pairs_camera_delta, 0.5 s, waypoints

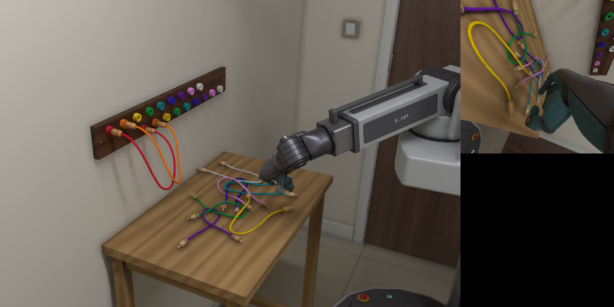R 149 99 1434, 41 56 72, -77 -21 60, 11, tips 17 26 104, 18 69 105, 7 36 87, -8 31 78, -18 32 70. Base. Camera 784, 1 -91 -42

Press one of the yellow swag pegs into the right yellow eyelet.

position x=+34 y=+36 z=+32 rotation rx=-7.8 ry=+19.3 rz=+19.2 thumb thumb_x=+0 thumb_y=-1 thumb_z=+0 index index_x=+0 index_y=+0 index_z=+0 middle middle_x=+0 middle_y=+0 middle_z=-1 ring ring_x=+0 ring_y=+0 ring_z=-1 little little_x=+0 little_y=+0 little_z=+1 | base forward=+0 left=+0 turn_left=+0.0
